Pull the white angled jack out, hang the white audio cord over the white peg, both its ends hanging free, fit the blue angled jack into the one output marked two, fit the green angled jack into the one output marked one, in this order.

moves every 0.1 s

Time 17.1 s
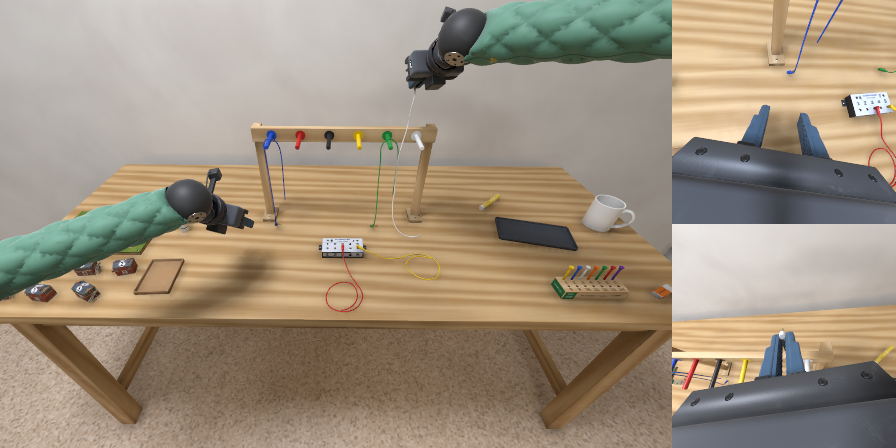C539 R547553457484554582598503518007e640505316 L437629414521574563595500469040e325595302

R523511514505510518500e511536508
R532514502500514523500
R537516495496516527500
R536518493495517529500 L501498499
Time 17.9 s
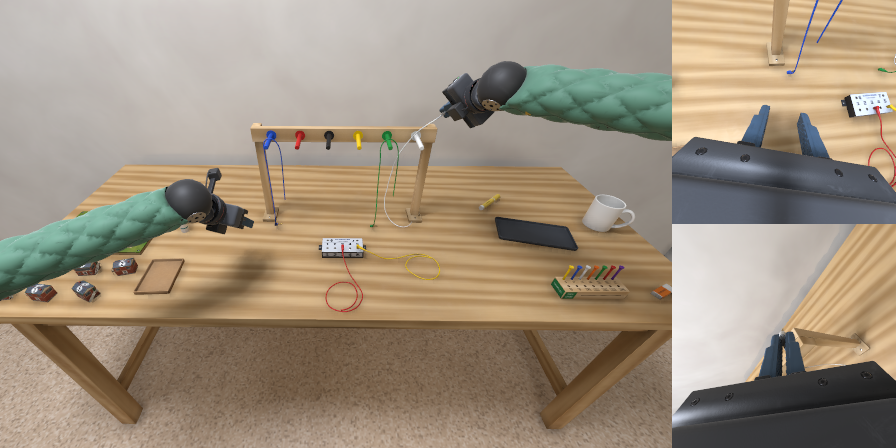C539 R571572456484550585563572469007e658534310 L436629414521574563595500469040e325595302

R516535491493521535500e510549497 L500498498
R513537492494521536500e506550499
R509539494494521536500
R504541496494521535500
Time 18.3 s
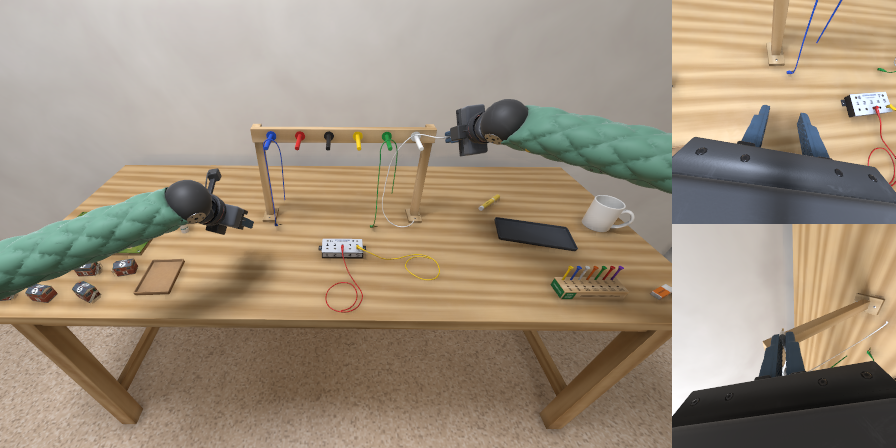C539 R575588453483551585507586450007e662555307 L436629414521574563595500469040e324595302

R498544498493521535500
R495544499493521535500e491553504
R495545499494520534500e489553503
R495546499495518531500e487555501 L501498499
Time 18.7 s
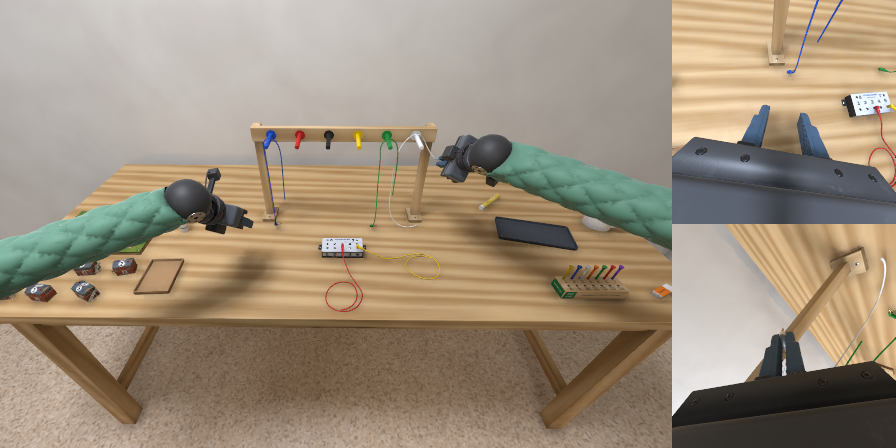C539 R573607453483551584451570448007e661576306 L436629414521574563595500469040e325594301

R494549498495517529500e485555500
R492550497496515525500e483552500
R491548496496512520500
R491541495497509515500
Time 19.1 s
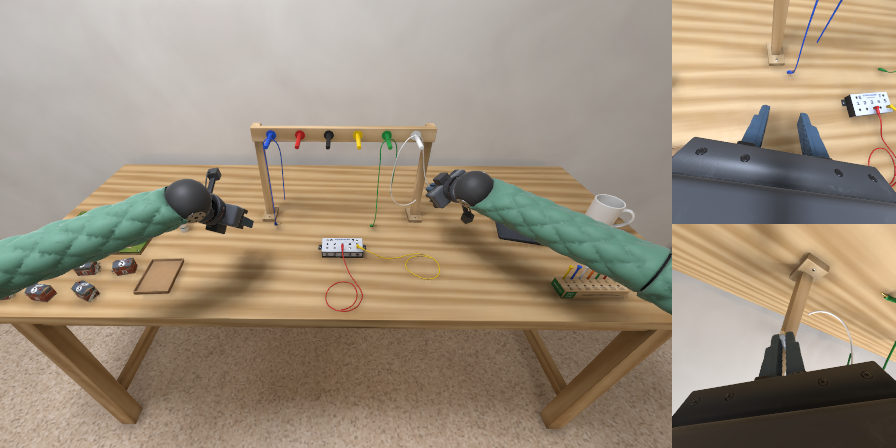C539 R570628452483551584422545457007e656597305 L436629414521574563595500469040e325594302

R491533494498507511500
R493522495499505507500
R496514496500503504500
R499505497500501502500
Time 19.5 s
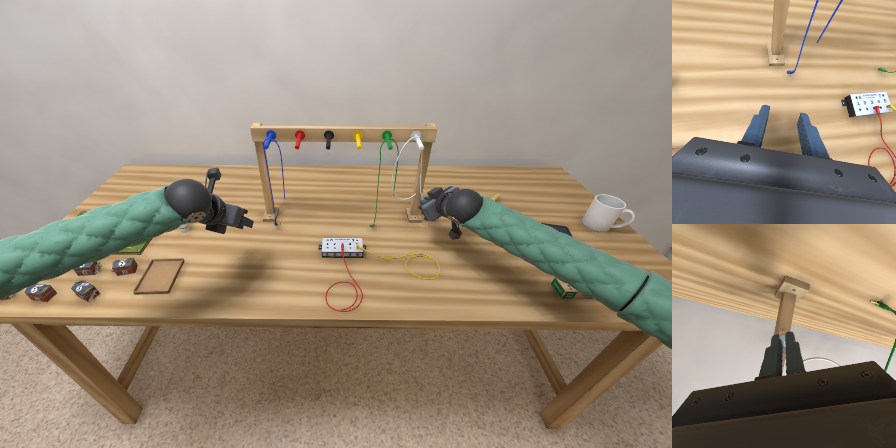C539 R567638451483550585415536462007e652608303 L436629414521574563595500469040e325594302

R500501498
hold
hold
hold
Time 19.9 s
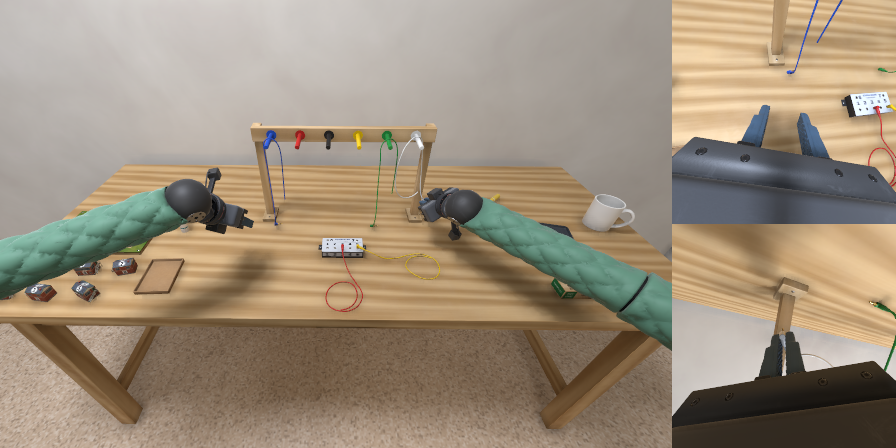C539 R567638451483551585415536461007e652608303 L436629414521574563595500469040e325595302

hold
hold
hold
hold
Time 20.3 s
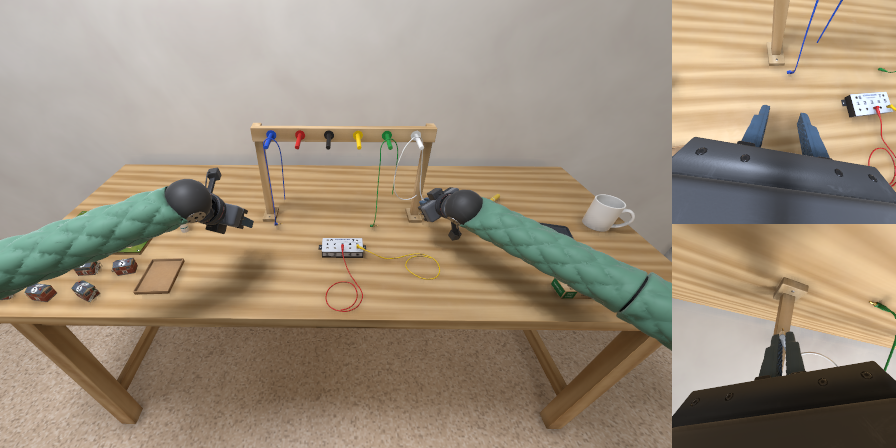C539 R567638451483551585415536461007e652608303 L436629414521574563595500469040e325595302

hold
hold
hold
hold
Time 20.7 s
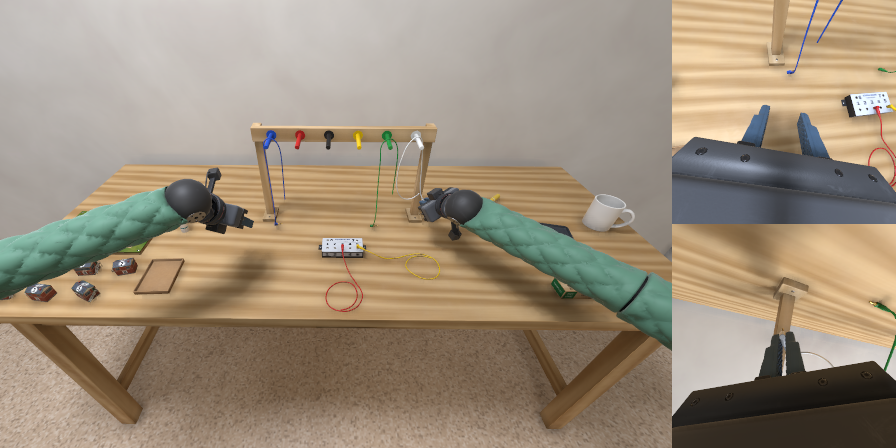C539 R567638451483551585415536461007e652608303 L436629414521574563595500469040e325595302

hold
hold
hold
hold
R500499499500500500533
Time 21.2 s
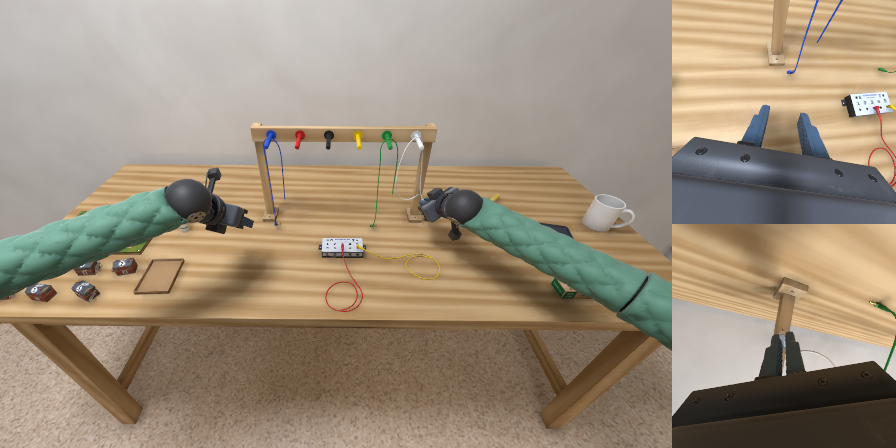C539 R567638451483551585415536461007e652608303 L436629414521574563595500469040e325595302

hold
hold
R501498498
hold
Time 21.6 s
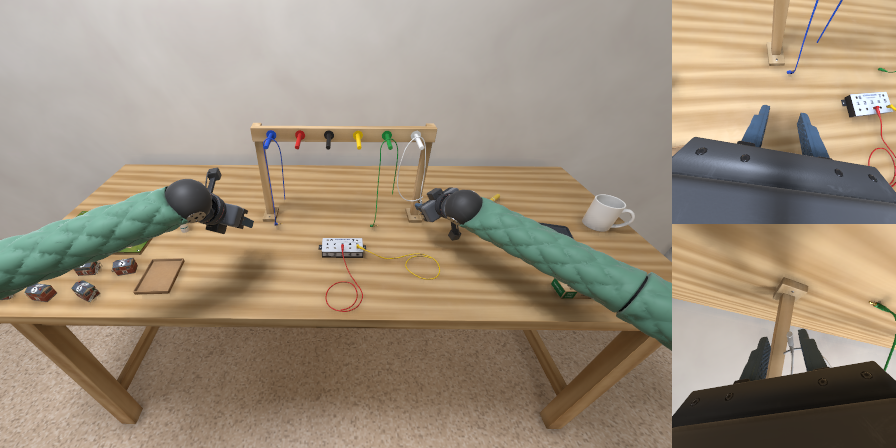C539 R567638451483551585415536461040e652608303 L436629414521574563595500469040e325595302

R500497491
R499495481e504500495
R498492468e511500487
R496490456e515501481
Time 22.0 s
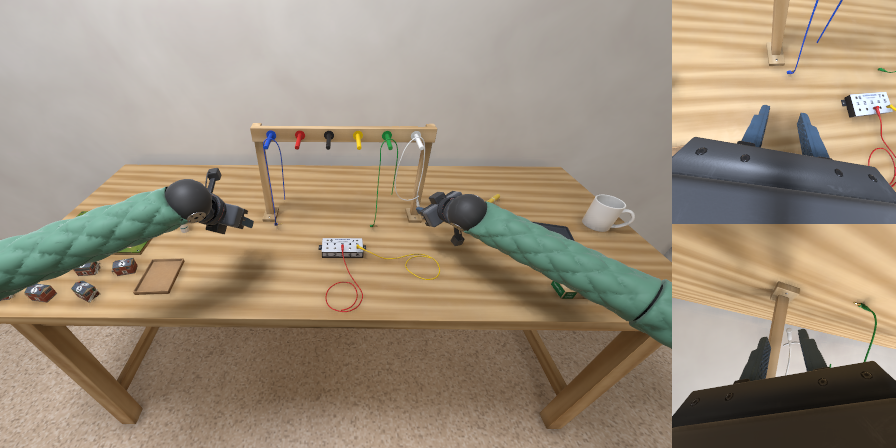C539 R566636441483551585415536461040e655608298 L436629414521574563595500469040e325594302

R489491455501498497500e512502483
R482492462502495494500e506501491
R469496476504490488500e497498506
R458500489506485482500e488495520
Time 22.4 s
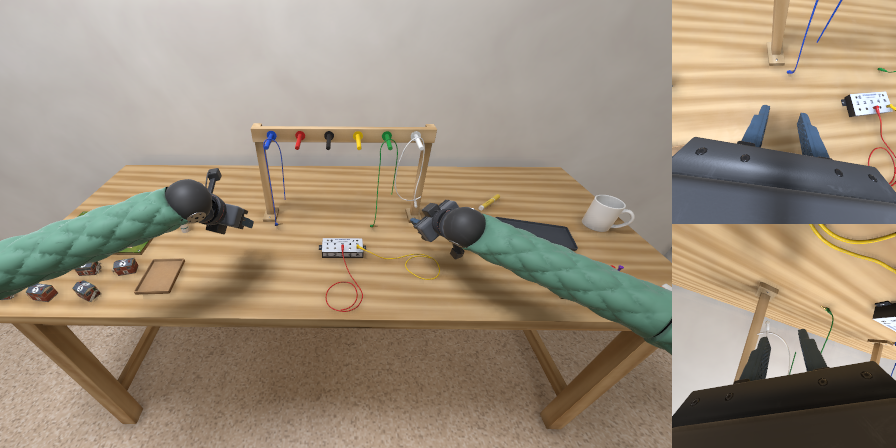C539 R555634428481549585425549455040e659608294 L436629414521574563595500469040e325595302

R447501499508482477500e479491532
R443503503509480474500e474488537
R441504504509479473500e471485540
R442504504509479473500e466497536
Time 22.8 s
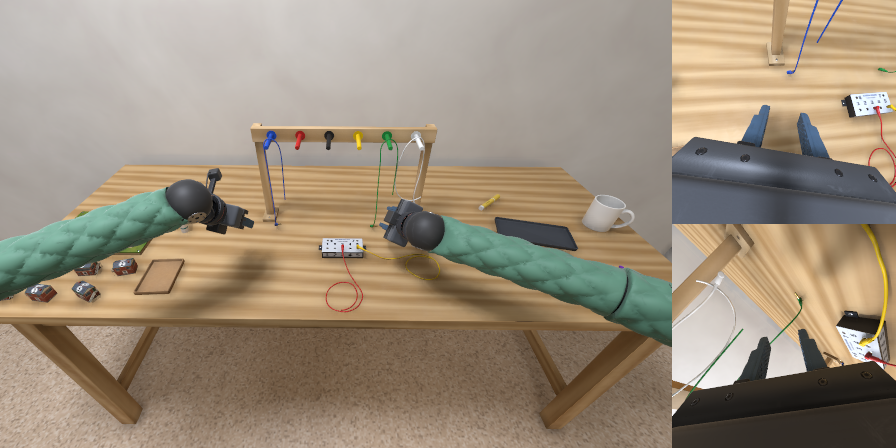C539 R531636430474547585464577447040e650603308 L436629414521574563595500469040e325595302

R442503505509479474500e462508531
R442504504508479474500e461503532
R443504504509479474500e461485538 L501498499
R441505504509479473500e460472542
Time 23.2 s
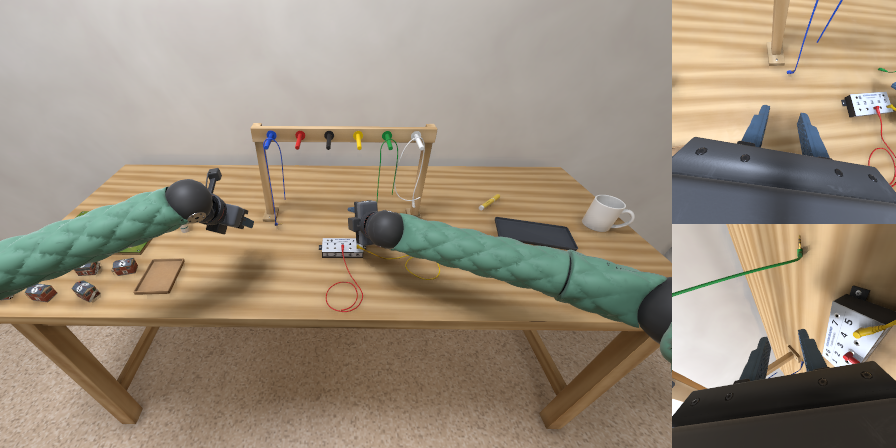C539 R506639432467547582513588454040e635602321 L436629414521574563595500469040e325595302

R441504505509479473500e455466543
R441504505509479473500e452463541
R442504504509479473500e447459540
R442505504509479473500e442457538 L501498498
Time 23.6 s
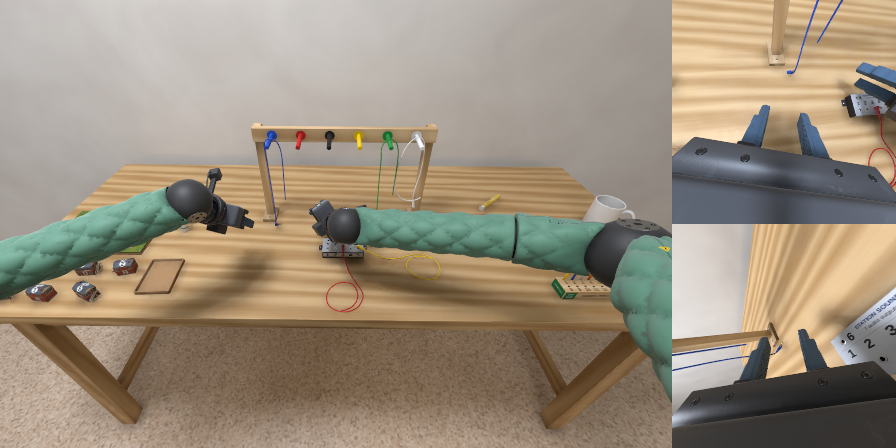C539 R481642434462551577558578477040e617587338 L437629414521574563595500469040e326595302

R446504504508480475500
R449504503507481476500
R457503502506484479500
R465502502505487483500
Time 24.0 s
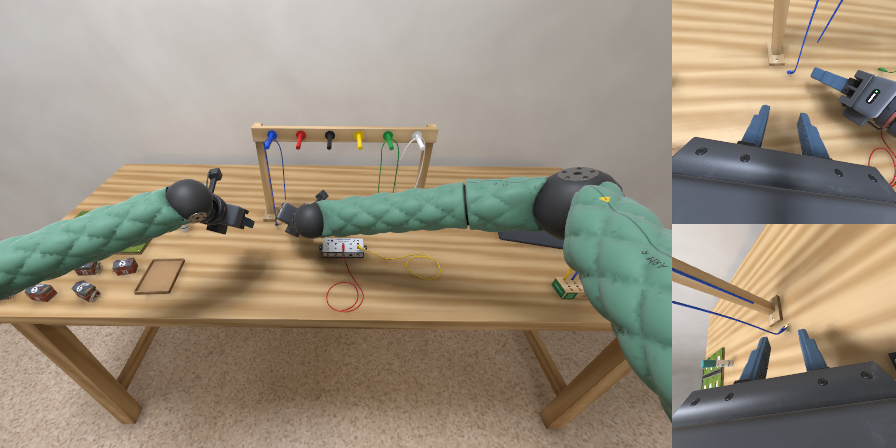C539 R461644436460556573583555503040e595570349 L437629413521574563595500469040e326595302

R476501501504491489500
R486499500502495493500
R494499499e482493504 L502498499
R499498499500499499500
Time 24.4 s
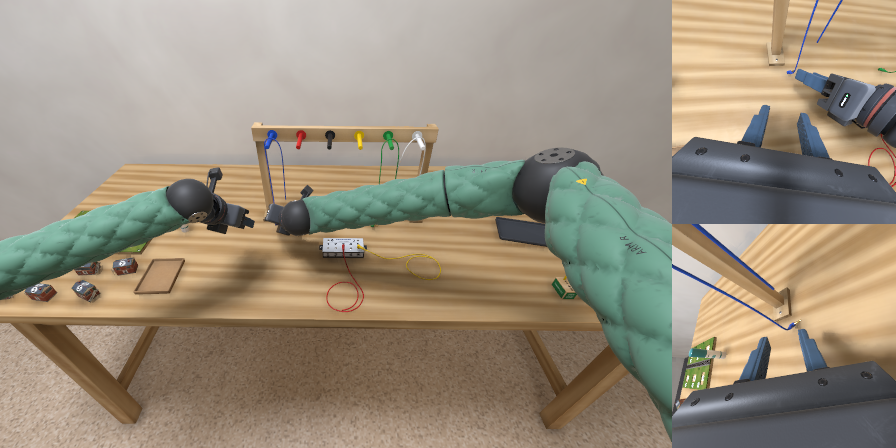C539 R455644437460557572588547511040e585563352 L437629414521574563595500469040e326595302

hold
R500498498
R500498498
hold
L500498498
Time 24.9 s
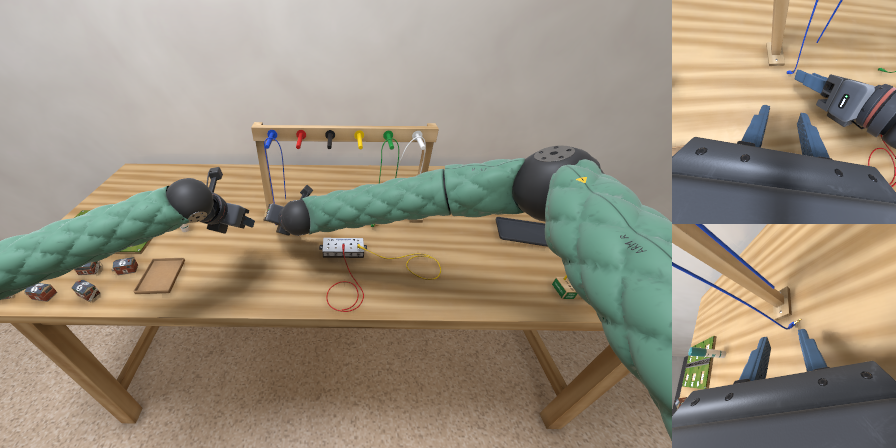C539 R455644437460558571588547511040e585562352 L437629414521574563595500469040e326595302

hold
hold
hold
hold
R499503502500500500484
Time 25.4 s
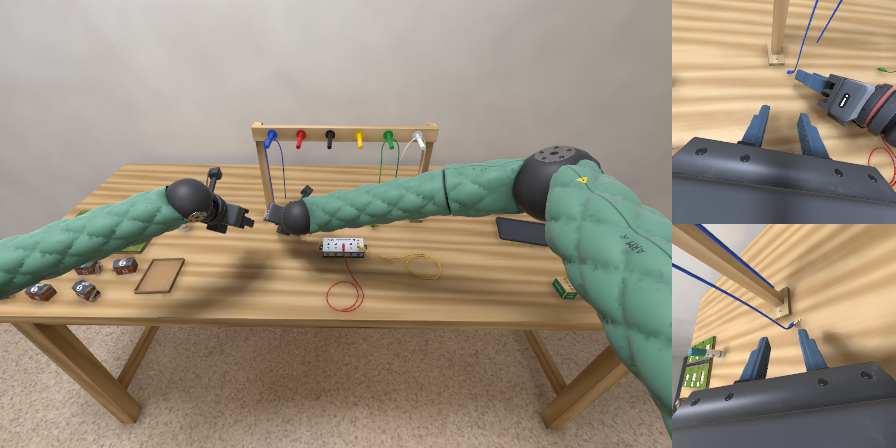C539 R455644437460558571588547511040e585562352 L437629413521574563595500469040e326595302

R497507507
R496510510
R496510511501500500500
R496508510
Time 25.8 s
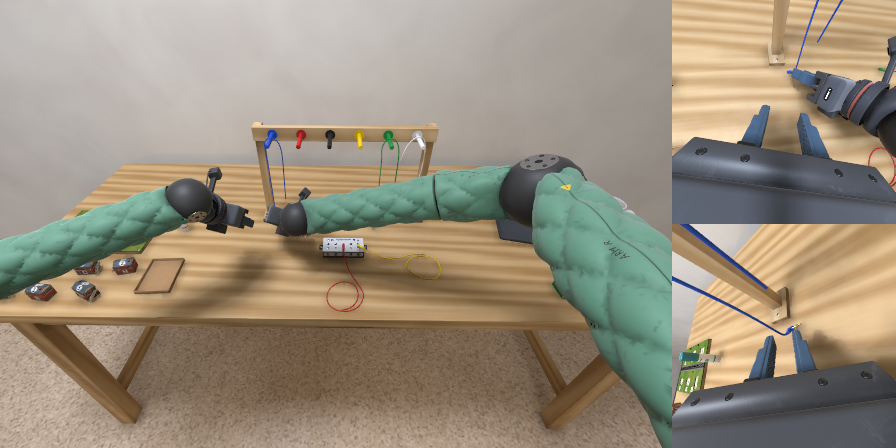C539 R453649442460557572588547511024e581566352 L437629413521574563595500469040e326595302

R496506507 L501498499
R498503505
R499502503500500500476
L501498499
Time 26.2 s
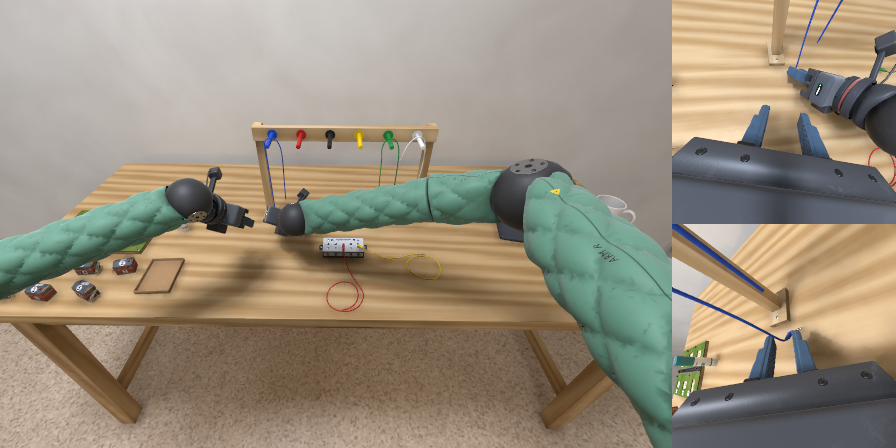C539 R452651444460557572588547511024e578568353 L437629413521574563595500469040e326595302

hold
hold
hold
hold
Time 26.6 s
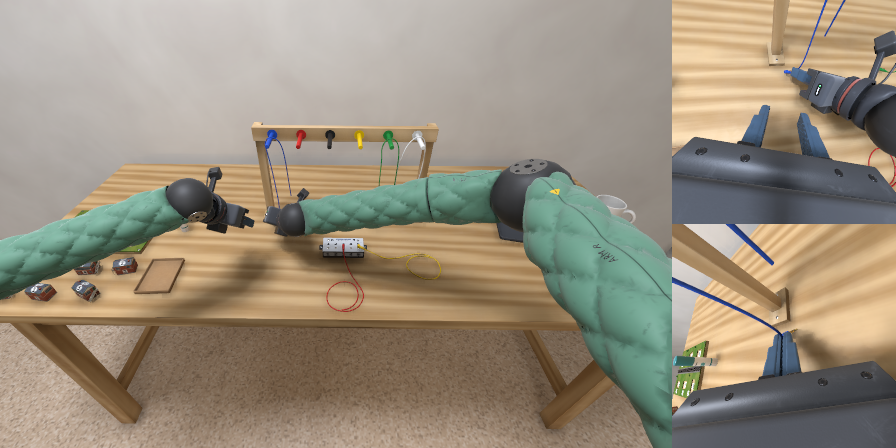C539 R452651444460557572588547511001e578568353 L437629413521574563595500469040e326595302

R501497498500499500500
R507493494499497501500
R515488488498495502500
R526480480496492503500
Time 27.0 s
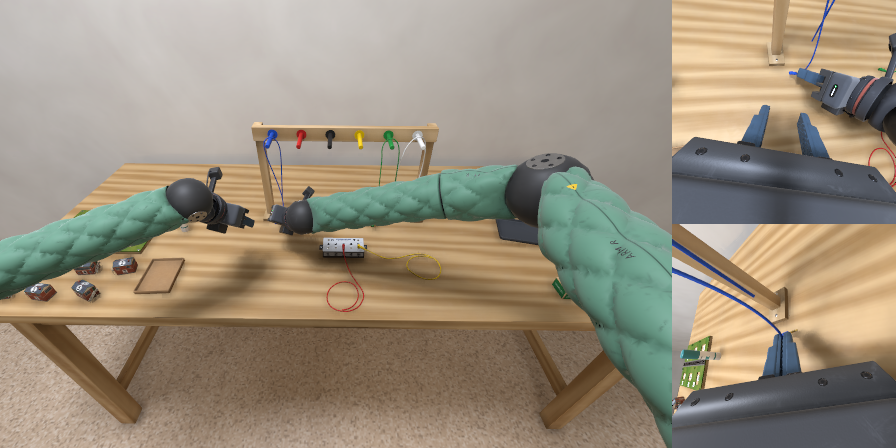C539 R456648441455558568586549515001e583566352 L437629413521574563595500469040e326595302

R533474473494488504500e537463494
R539471470493486505500e539453491 L501498498
R541473468492485506500e533443489
R541478466491483506500
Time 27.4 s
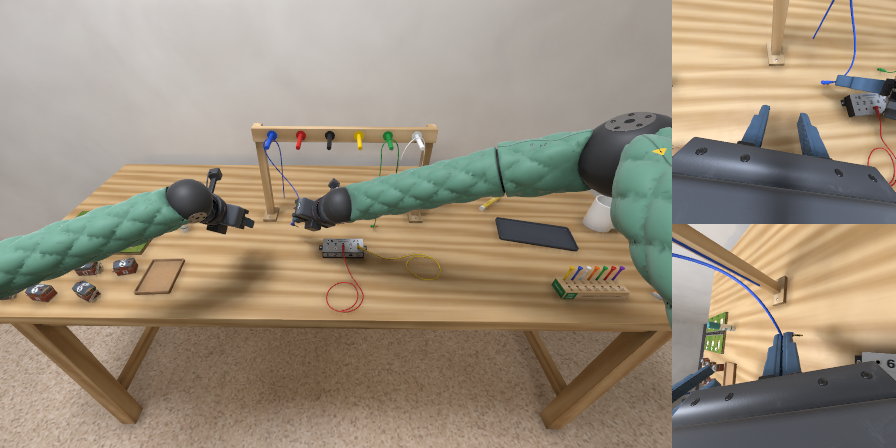C539 R471638429439560552578557526001e602548347 L437629413521574563595500469040e325595302

R542482465491482506500
R542484466491482506500
R541487467491483506500 L500498499
R536489472492486505500
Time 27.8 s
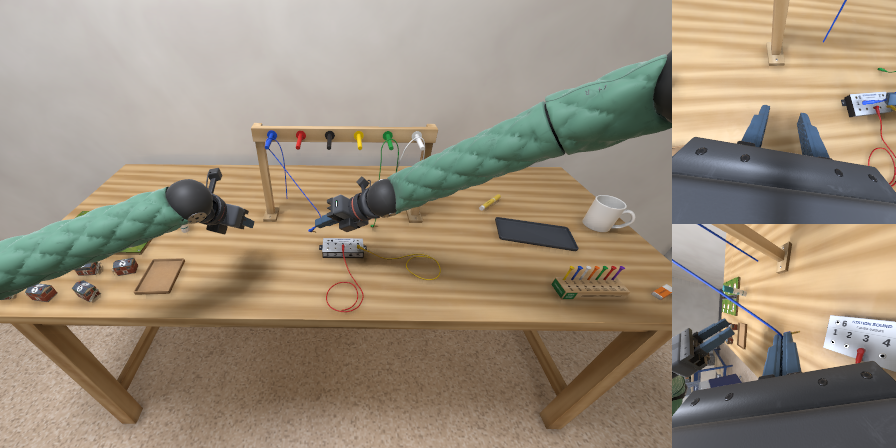C539 R488632415424558528565567536001e608520341 L437629414521574563595500469040e326595302

R530492477493488504500
R520495483495491502500
R513497490497494501500
R506498494
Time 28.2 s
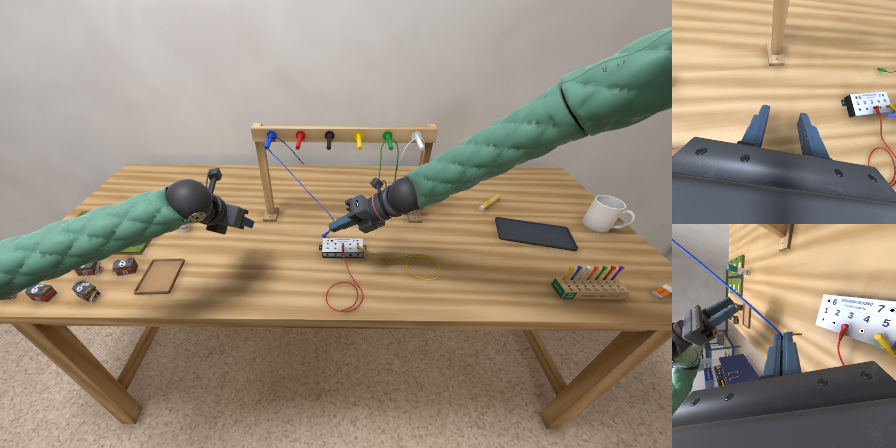C539 R496630410419557516558571539001e606510338 L437629414521574563595500469040e325595302

L502498499501501500500
L508499498502505500500
R501499499 L516499498504510499500
L529500497508518497500
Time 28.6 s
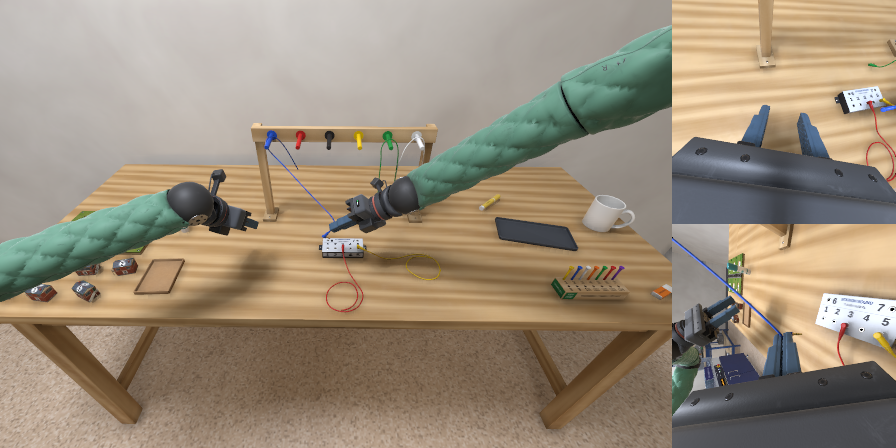C539 R496630409419557515558571539001e606509338 L440629413526572564592500462040e326595302

L540501495512526496500
L544502494513529496500
L545502494513530496500
L545501493513530496500
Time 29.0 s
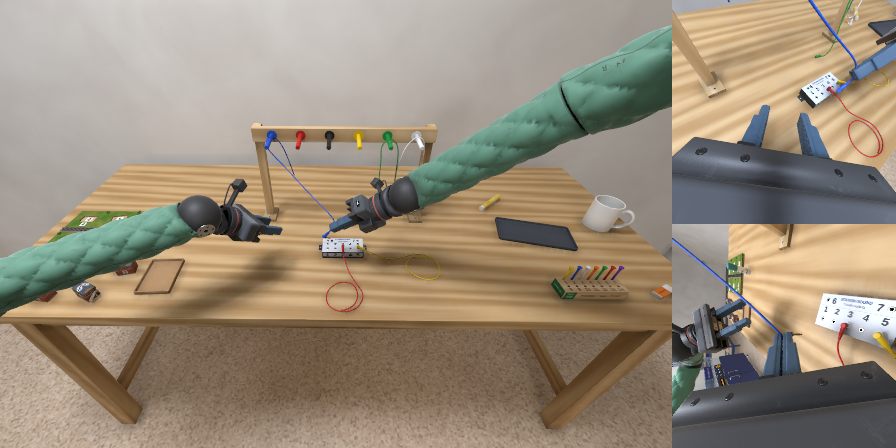C539 R496630409419557515558571539001e606509338 L460631412559558557566506425040e327598303

L542501492513529496500
L539500492512527496500
L536500493511525496500
L533500493509522497500
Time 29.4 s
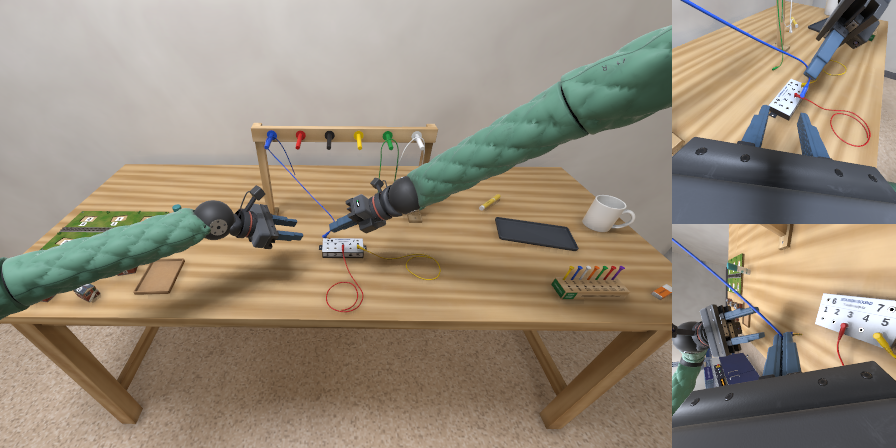C539 R496630409419557515558571539001e606509338 L474632409578547542538516409040e331600309

L528501493508519497500
L523500493507516497500
L515499495505511498500
L508498497503506499500e510510507
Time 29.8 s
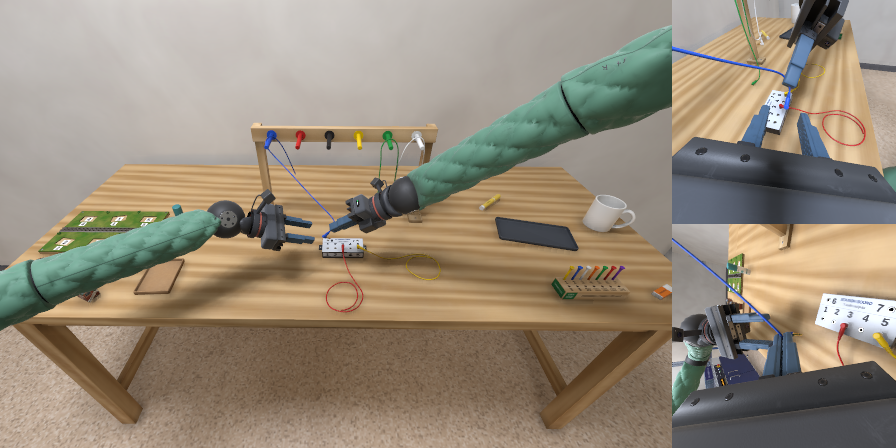C539 R496630409419557515558571539001e606509337 L483633407588540526517525405040e337606313

hold
L502498498
hold
hold
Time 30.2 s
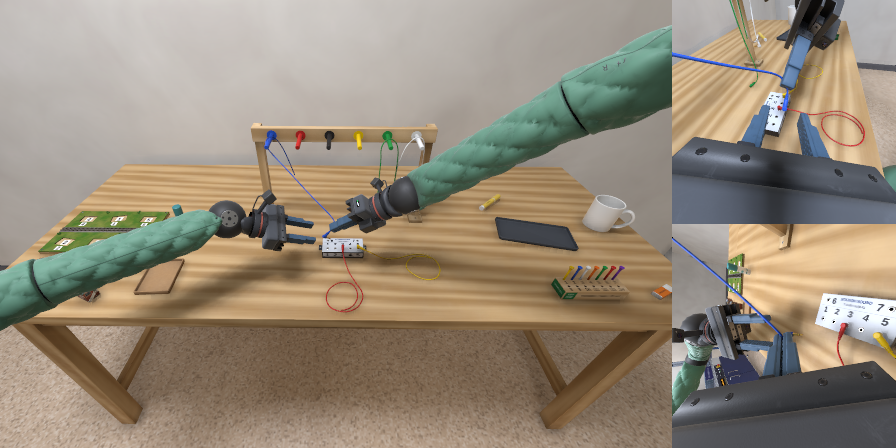C539 R496630409419557515558571539001e606509338 L484633407588540525516525405040e337606313

hold
hold
hold
hold
hold
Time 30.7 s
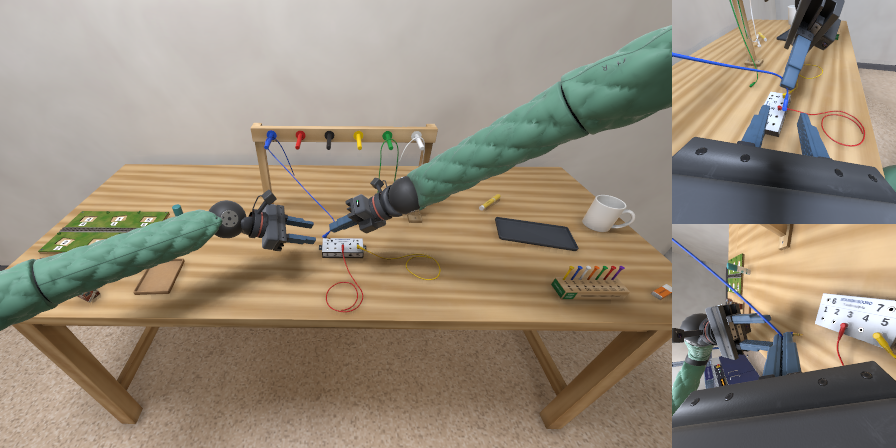C539 R496630409419557515558571539001e606509338 L484633407588540525516525405040e337606313

hold
L508502501497501498480
L515506502494503496500
L518508503494503497500
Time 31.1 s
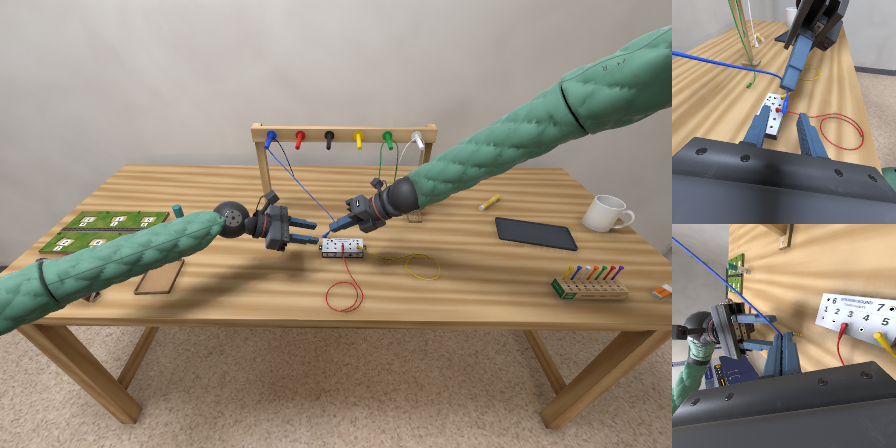C539 R496630409419557515558571539001e606509338 L487634408590538522515521403027e340609315

L516505503
L512503501499500499500
L508501499500500499480
hold
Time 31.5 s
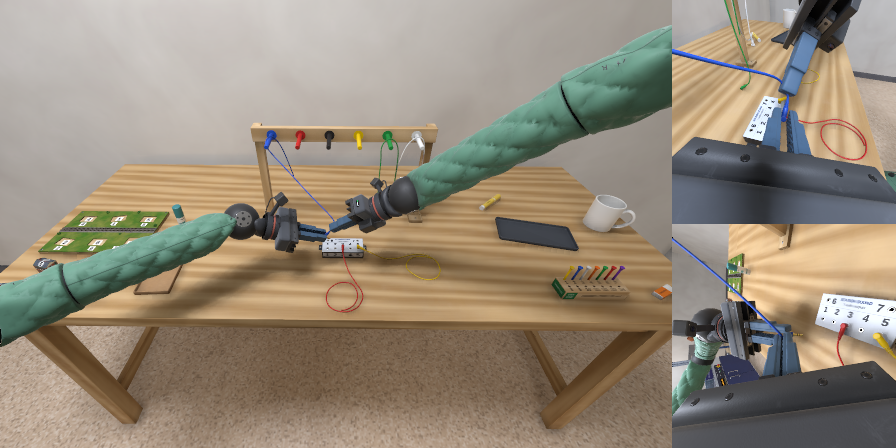C539 R495630409419557515558571539001e606509337 L491637408591537520514517403010e344613317

hold
hold
R500499499500500501524
hold
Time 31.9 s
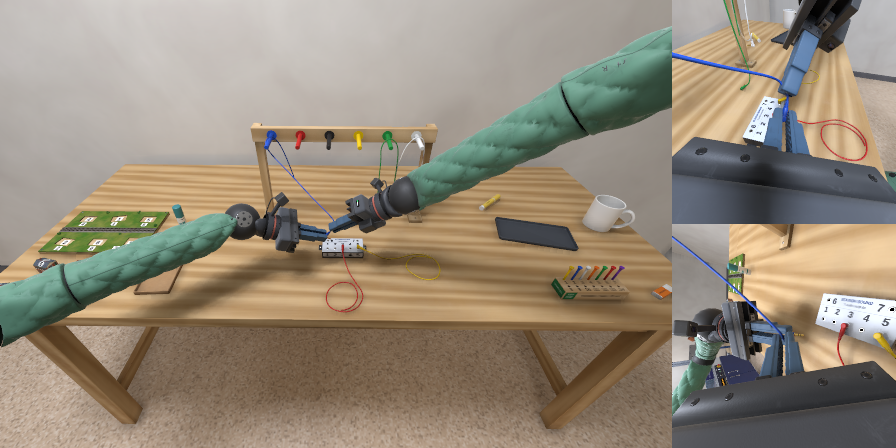C539 R495630409419557515558572539016e606510338 L492637409591537520514518403007e344613317

R501498498
L501498499
R502498497
R507497492
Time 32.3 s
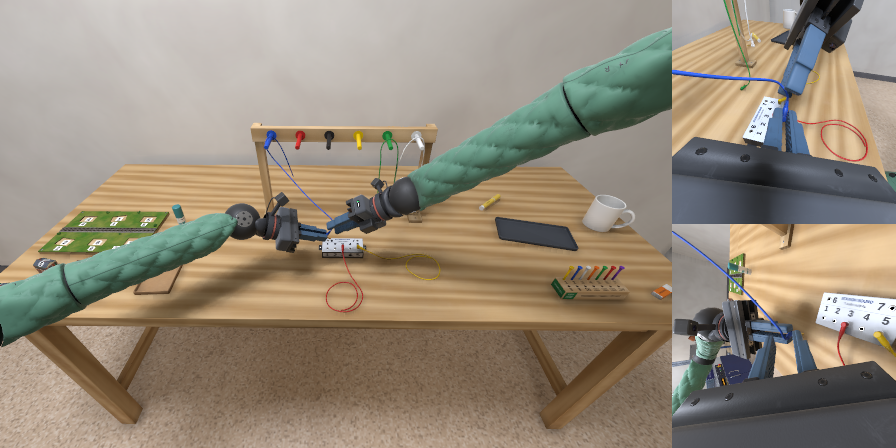C539 R496630408419557515558572539025e606510337 L492637409591537520514518403007e344613317

R516496487500500499515 L501498499500499501500
R531502489500502498500 L502499500497495502500
R542509494500504497500 L503500502495491503500
R542514502499505496500 L504501504492487505500
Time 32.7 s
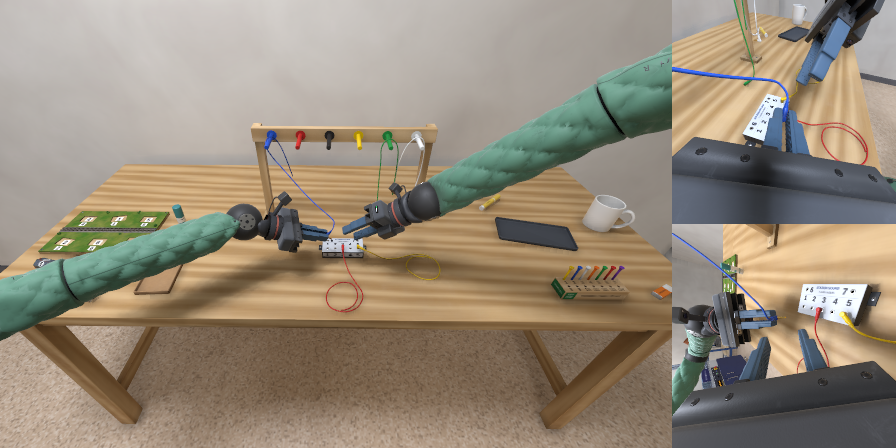C539 R509633405422559518561570536040e615508333 L492637410587541526522513403007e343610319

R535515508499504496500e503507501 L504501505490484506500
R530515511499504496500e505513503 L503502505489482507500e509499512
R528515510499504496500e508516502 L504503505487480507500e515510511
R525512509500504496500e507514502 L505503505486478508500e520515513
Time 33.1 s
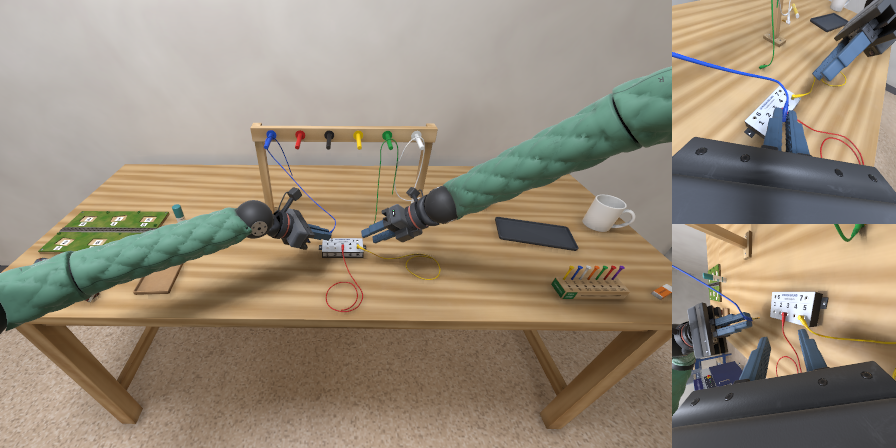C539 R521639410426564521567567532040e620511332 L493639412574555539547500412007e345608323

R523511507500504497500e505515503 L504502506485475509500
R518508505500503498500e502511503 L504503506484472510500
R513505503500502498500e499509504 L504504506482469511500
R507502502e496507505 L504504505480468511500
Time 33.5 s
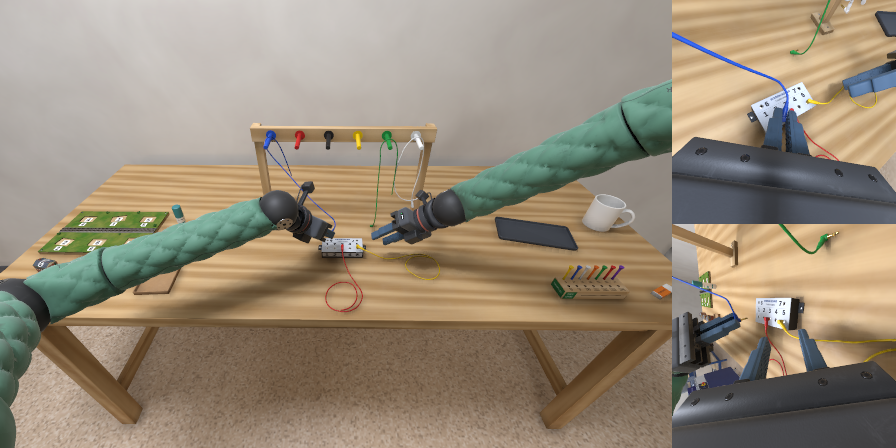C539 R528643412429567524571565529040e623514331 L494641416546575548579490440007e356614330

Re495506505 L504504504479467511500
L505504503480468512500
L505504502480468512500
L505504500480470512500
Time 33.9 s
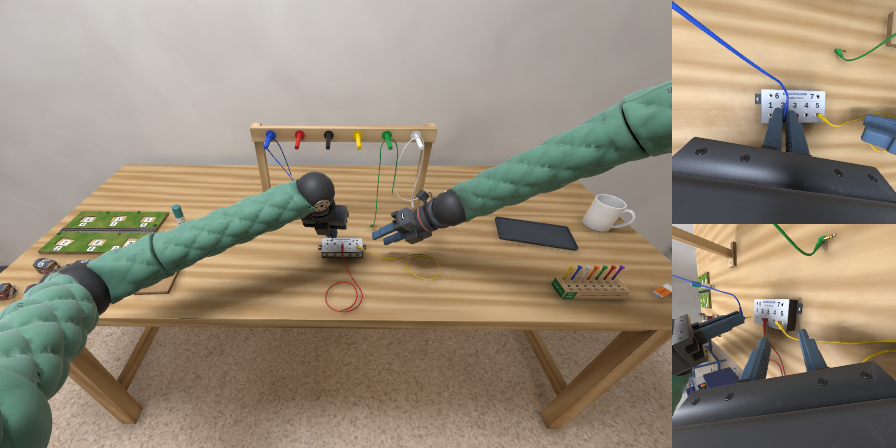C539 R528643412429567524571564529040e623514331 L496643417512592537599493485007e375617343

L505504499482473510500
R500498498 L503507499489484506500
L501510498496494503500
L500510498
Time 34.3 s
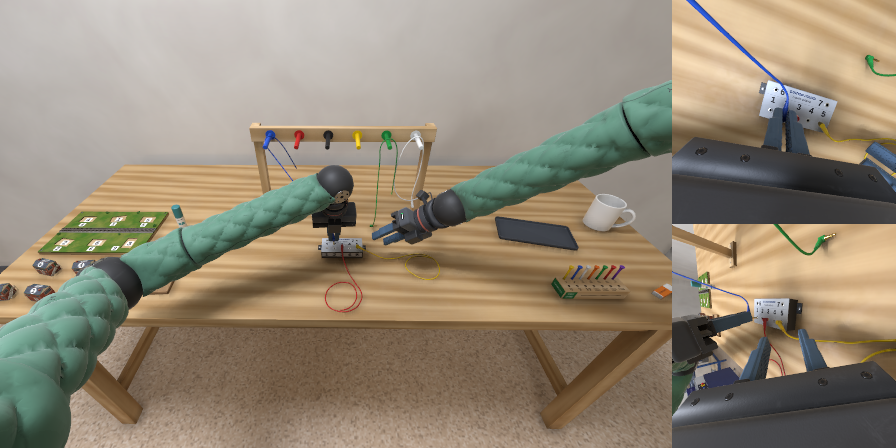C539 R528643412429567524571564529040e623514330 L496647417498597526600500506007e386619348

R500498499 L500505498500500500500
L501502499
hold
R501499499
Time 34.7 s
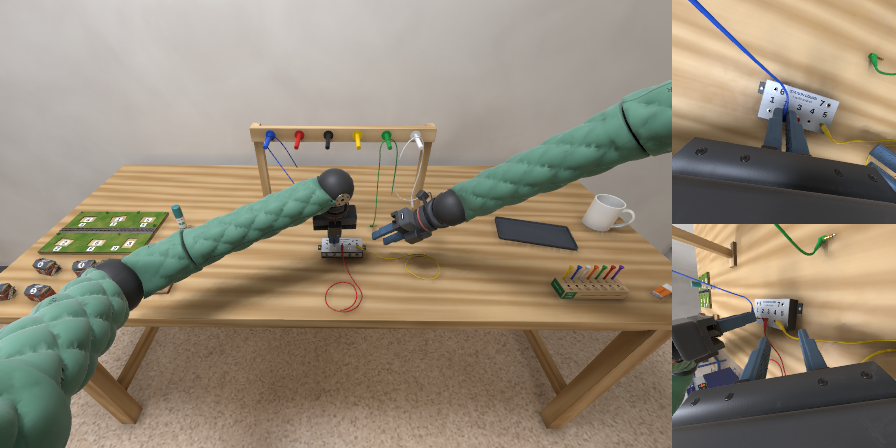C539 R528643412429567524571564529040e623514330 L497649417498597525600500506007e387620348

hold
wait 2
L500498499
R499499499
L500498499
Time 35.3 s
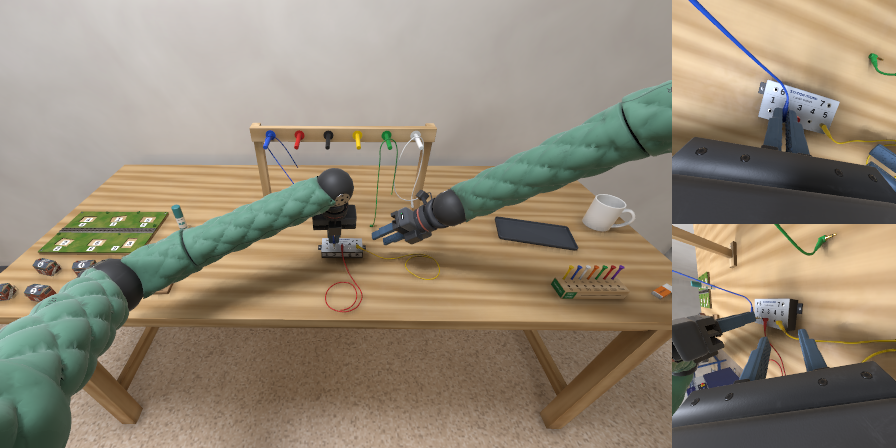C539 R527643412429567524571564529040e623514331 L496649417498597525600500506007e386620348

hold
hold
hold
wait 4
L501499499499500500500
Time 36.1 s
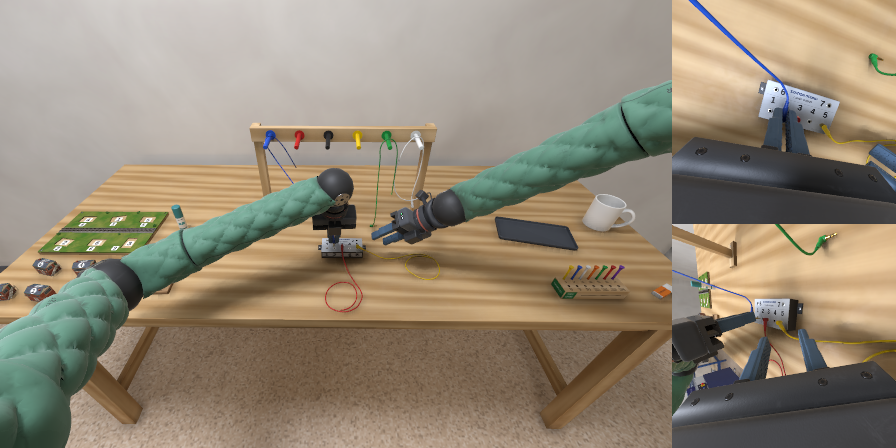C539 R527643412429567524571564529040e623514331 L496649417498597525600500506007e386619348

L501500499498500500500
L501501499
L501503499499500500500
L501504498
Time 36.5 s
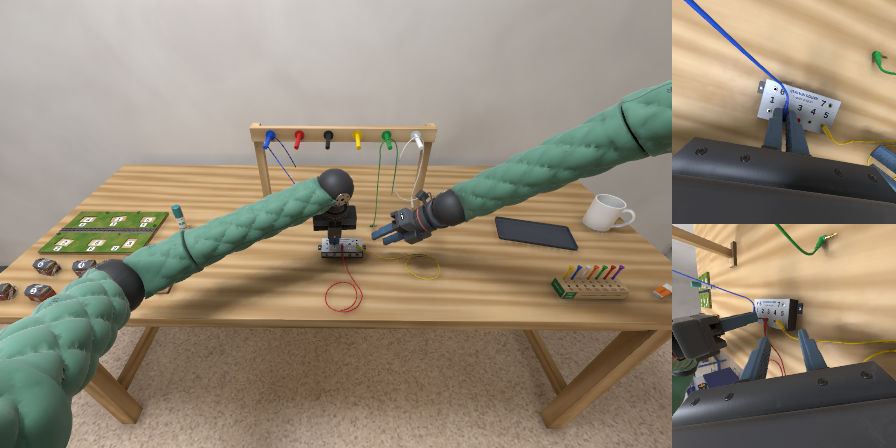C539 R527643412429567524571564529040e623514331 L497650417499597523600500506007e387620348

L500504499
L500504499e503500501
L500504499
hold
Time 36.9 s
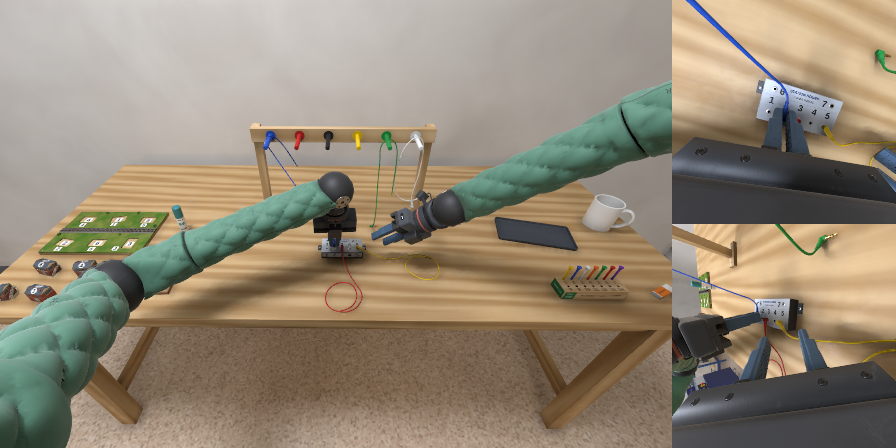C539 R527643412429567524571564529040e623514331 L497652417499597523600500506007e387620348

hold
hold
L500503499
L500506499
L500508499
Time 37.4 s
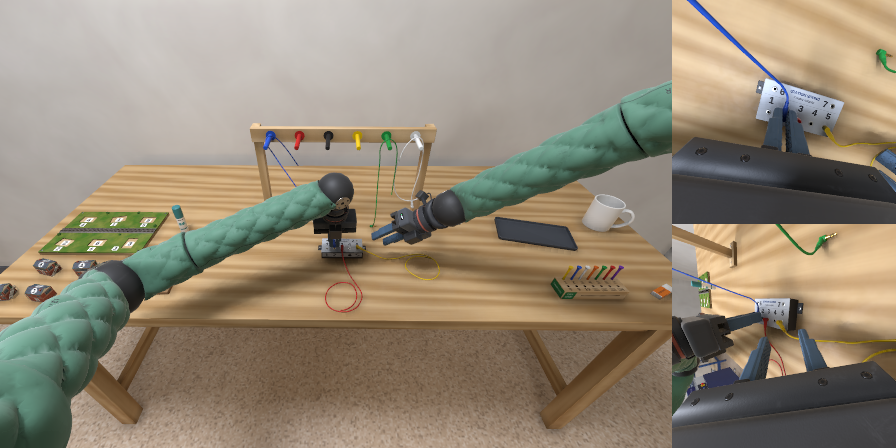C539 R527643413429567524571564529040e623515331 L497652418499597523600500506007e387620348

L500509499
L500510499
L500508499
hold
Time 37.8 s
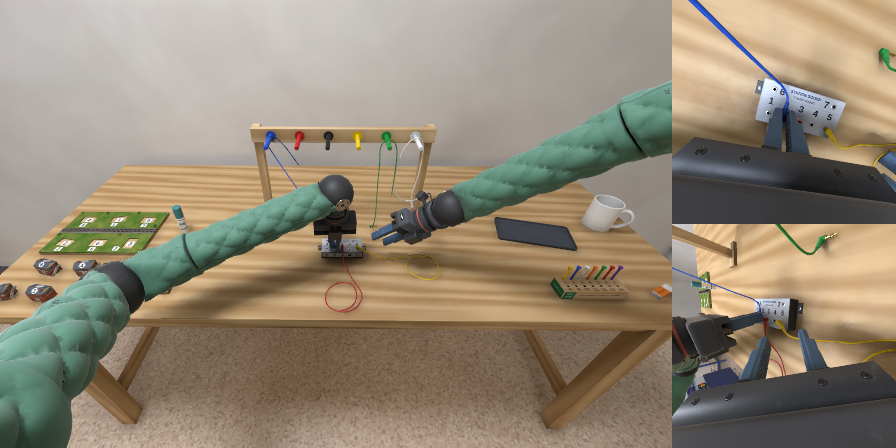C539 R527643413429567524571564529040e623515332 L497654418499597524600500506007e387621348

hold
L500504499
L500501499
L500499499
L500497499
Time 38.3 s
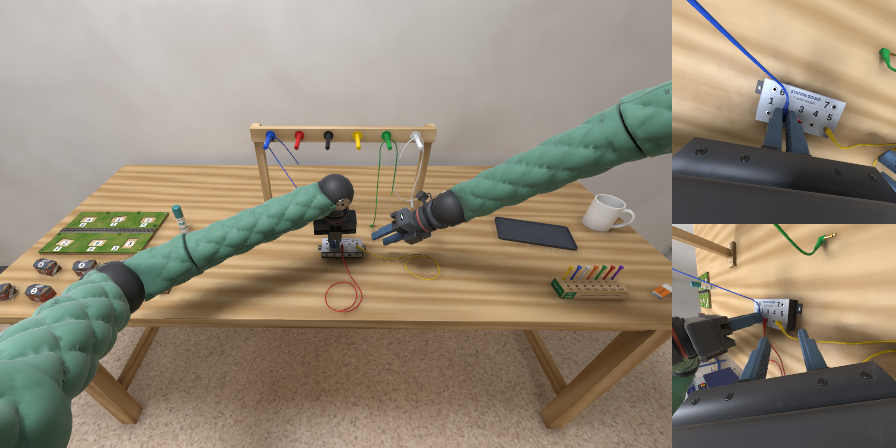C539 R527643413429567524571564529040e622515331 L497653417499597523600500506007e387621348

hold
hold
L500498499
L500499499501500500510
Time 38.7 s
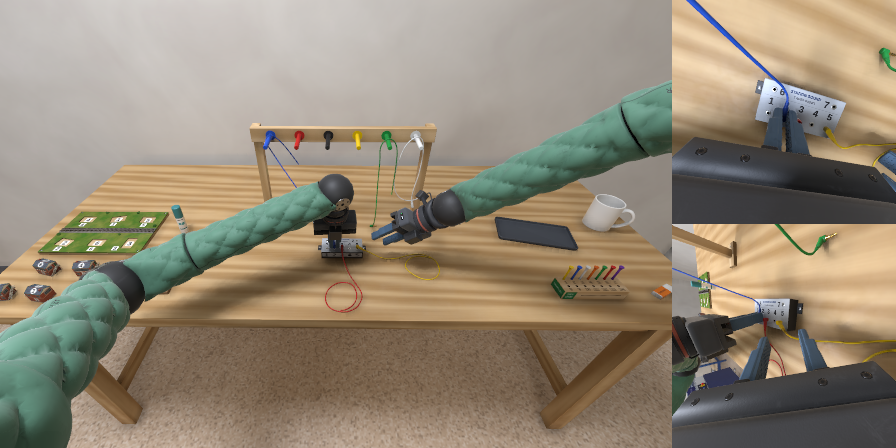C539 R527643412429567524571564529040e623514331 L497653417499597523600500506007e387621348

L500500499500500500505
hold
hold
R501499500 L501497498
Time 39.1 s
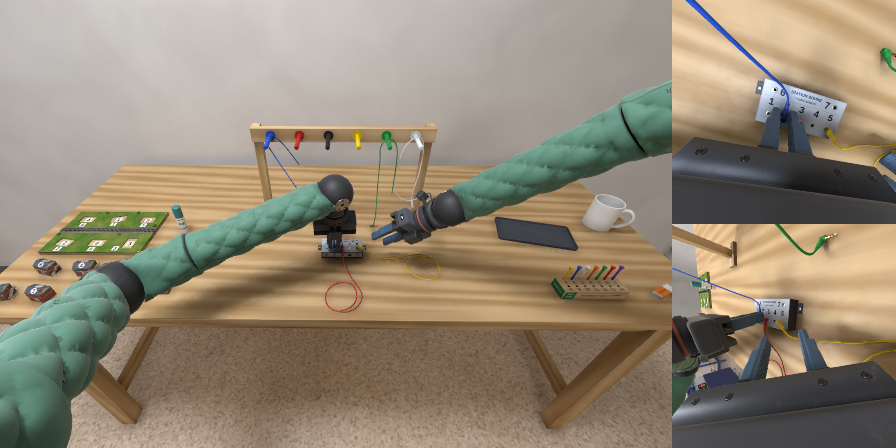C539 R527643412429567524571564529040e623514331 L497654417499597523600500506012e387621347

R501499504502504499500 L501490498
R502501511505509497500 L500482498501501500528
R502504522509516495500 L498476498504505500500
R503505531511522493500 L496475496507511499500
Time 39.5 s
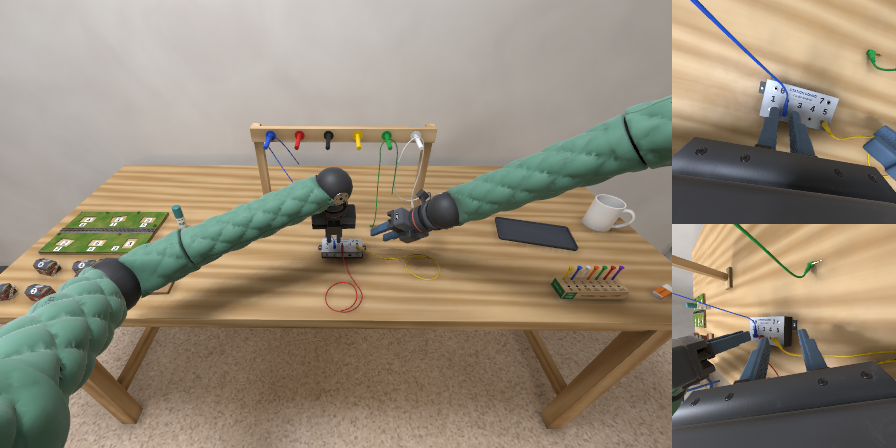C539 R528645420439567541578558522040e627520330 L496646417500596526600500501027e386619348

R504506531512524492500e529570498 L493478494511520498500
R505505530512524492500e529583496 L490482492515526497500e464488487
R506504524510520494500e518576497 L490484490517529497500e459488482
R505500521509517496500e507563500 L489483489517530496500e458489477
